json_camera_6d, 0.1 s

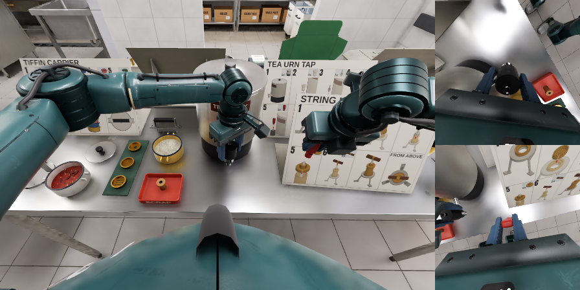R 223 2 426, 3 33 94, 100 5 -5, 21. L 36 18 539, 0 67 74, -80 44 -40, 51. Base. Head 0 48. Camera 560, 0 -67 -74
{"right": {"position": [0.223, 0.002, 0.426], "rotation": [0.061, -0.942, 0.330, 0.998, 0.048, -0.046], "gripper": 0.021}, "left": {"position": [0.036, 0.018, 0.539], "rotation": [0.597, 0.594, -0.540, -0.802, 0.445, -0.398], "gripper": 0.051}, "base": [0.000, 0.000, 0.000], "head": [0.000, 0.838]}

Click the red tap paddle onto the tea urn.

{"right": {"position": [0.223, 0.002, 0.426], "rotation": [0.061, -0.942, 0.330, 0.998, 0.048, -0.046], "gripper": 0.010}, "left": {"position": [0.036, 0.018, 0.539], "rotation": [0.596, 0.594, -0.540, -0.803, 0.445, -0.397], "gripper": 0.032}, "base": [0.000, 0.000, 0.000], "head": [0.001, 0.837]}
